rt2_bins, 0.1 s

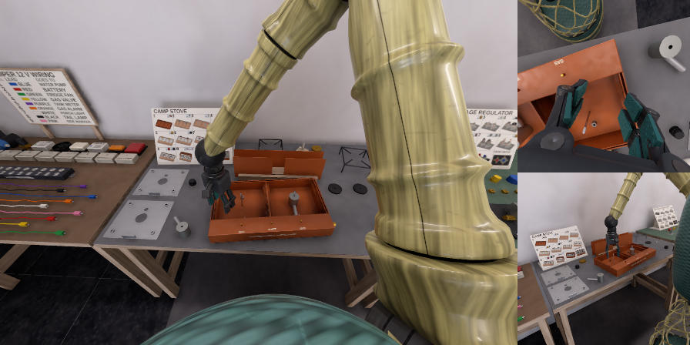R 595 -28 132, 0 -1 -100, 75 66 -1, 64. Base. Head -18 43. Camera 129 -23 693, 70 -23 -68, -31 -95 0

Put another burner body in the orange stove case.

0 128 150 125 129 128 117 110 128 128 128 128 128
